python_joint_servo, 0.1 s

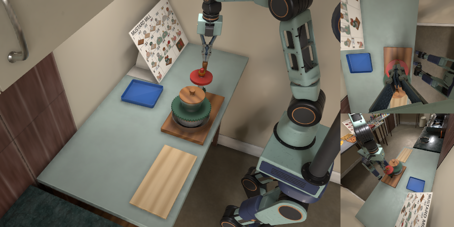R joints -5 19 -30 98 11 66 37, 480 -147 267, 1 1 -100, -90 -43 -1, 0. Torso joints 373. Base. Camera 12 888 1070, 37 -59 -72, -85 -53 0
arm.servo_j([-0.094, 0.334, -0.517, 1.702, 0.193, 1.146, 0.653])
arm.gripper.move(0.000)
torso.move(0.373)
base.move(0.000, 0.000, 0.000)

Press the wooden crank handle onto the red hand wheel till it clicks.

arm.servo_j([-0.092, 0.339, -0.515, 1.711, 0.196, 1.134, 0.650])
